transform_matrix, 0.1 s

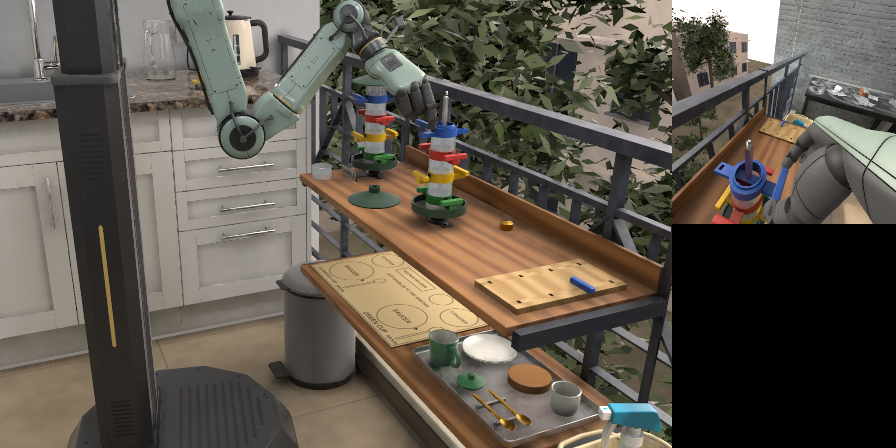R 561 -91 244, 41 9 -91, 22 -97 0, 32, tips 20 21 149, 19 90 150, 8 54 76, -14 52 67. Base. Camera 78 -1511 570, 19 91 -36, 98 -20 1
matrix: 0.884 0.225 0.411 0.561 0.205 -0.974 0.093 -0.091 0.421 0.002 -0.907 0.244; gripper: 0.032; thumb: 0.020 0.021 0.149; index: 0.019 0.090 0.150; middle: 0.008 0.054 0.076; ring: -0.014 0.052 0.067
base: 0.000 0.000 0.000

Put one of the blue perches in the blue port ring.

matrix: 0.882 0.233 0.410 0.562 0.212 -0.972 0.096 -0.091 0.421 0.002 -0.907 0.242; gripper: 0.017; thumb: 0.021 0.040 0.145; index: 0.022 0.070 0.146; middle: 0.008 0.053 0.077
